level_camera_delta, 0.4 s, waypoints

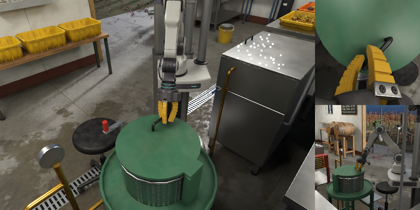R 33 638 731, -6 91 -40, -97 -15 -19, 17. Camera 1598, 0 60 80, 100 1 0

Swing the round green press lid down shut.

R498503498500500500497
